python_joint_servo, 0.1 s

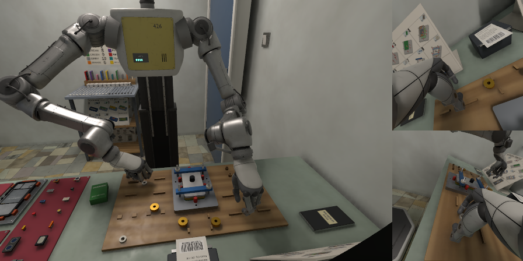R joints 39 47 -80 110 60 -32 -1, 452 -64 23, -17 12 -98, 30 95 6, 16, tips 16 28 122, 17 74 124, 6 47 80, -11 43 72. L joints 23 24 -26 88 10 -68 41, 690 265 74, 0 -2 -100, -99 -12 1, 15, tips 16 -29 122, 18 -73 124, 7 -47 80, -11 -43 71. Torso joints 841. Base. Camera 1088 63 544, -88 14 -45, 15 99 1
right.servo_j([0.688, 0.814, -1.395, 1.921, 1.053, -0.550, -0.022])
right.gripper.move(0.016)
right.move_thumb(0.016, 0.028, 0.122)
right.move_index(0.017, 0.074, 0.124)
right.move_middle(0.006, 0.047, 0.080)
right.move_ring(-0.011, 0.043, 0.072)
left.servo_j([0.408, 0.421, -0.459, 1.543, 0.171, -1.193, 0.707])
left.gripper.move(0.015)
left.move_thumb(0.016, -0.029, 0.122)
left.move_index(0.018, -0.073, 0.124)
left.move_middle(0.007, -0.047, 0.080)
left.move_ring(-0.011, -0.043, 0.071)
torso.move(0.841)
base.move(0.000, 0.000, 0.000)

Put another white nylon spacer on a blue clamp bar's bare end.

right.servo_j([0.718, 0.820, -1.402, 1.935, 1.082, -0.566, -0.038])
right.gripper.move(0.015)
right.move_thumb(0.016, 0.029, 0.122)
left.move_index(0.018, -0.072, 0.124)
left.move_ring(-0.011, -0.044, 0.071)
